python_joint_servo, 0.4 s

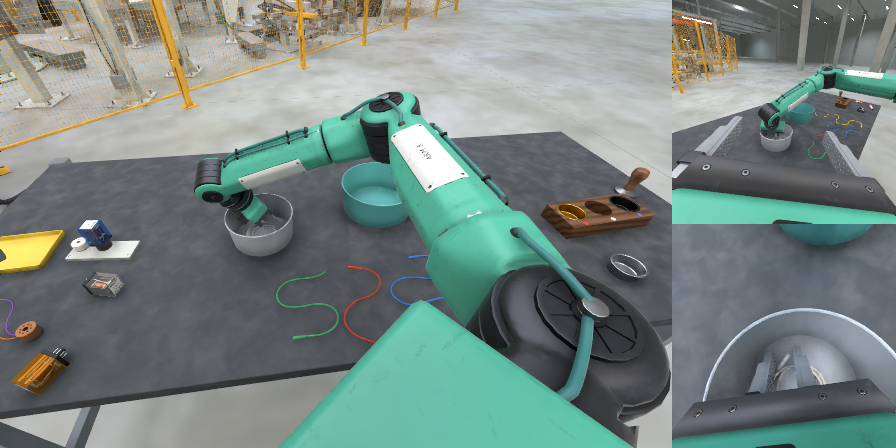R joints 92 38 -111 85 73 -97 -37, 647 -364 20, -5 -55 -83, -100 9 0, 24. L joints 45 21 -17 107 -79 70 -40, 583 54 317, 7 -99 -7, -99 -6 -13, 110. Torso joints 553. Camera 115 -59 550, 52 -52 -68, -71 -71 0
right.servo_j([1.607, 0.672, -1.936, 1.481, 1.271, -1.695, -0.649])
right.gripper.move(0.024)
left.servo_j([0.782, 0.370, -0.291, 1.859, -1.384, 1.221, -0.702])
left.gripper.move(0.110)
torso.move(0.553)

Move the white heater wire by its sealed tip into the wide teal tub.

right.servo_j([1.605, 0.671, -1.939, 1.484, 1.264, -1.694, -0.642])
right.gripper.move(0.000)
left.servo_j([0.782, 0.369, -0.291, 1.858, -1.384, 1.221, -0.702])
